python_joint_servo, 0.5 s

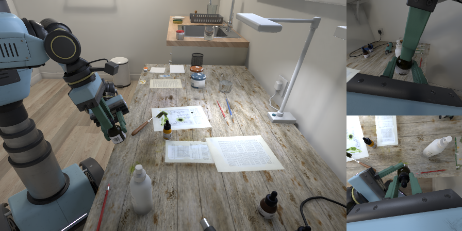R joints 102 -11 -97 68 -87 70 -154, 464 184 950, 24 23 -94, 81 -59 7, 27. L joints -3 12 0 133 29 -49 150, 470 196 908, 92 -35 -17, -39 -86 -32, 39. Torso joints 198. Camera 899 -1 1268, -58 59 -56, 70 71 2
right.servo_j([1.788, -0.193, -1.693, 1.193, -1.516, 1.225, -2.689])
right.gripper.move(0.027)
left.servo_j([-0.060, 0.205, 0.005, 2.323, 0.507, -0.863, 2.616])
left.gripper.move(0.039)
torso.move(0.198)

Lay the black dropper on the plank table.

right.servo_j([1.835, -0.165, -1.662, 1.234, -1.485, 1.259, -2.490])
right.gripper.move(0.000)
left.servo_j([-0.061, 0.206, 0.006, 2.323, 0.509, -0.861, 2.615])
left.gripper.move(0.030)
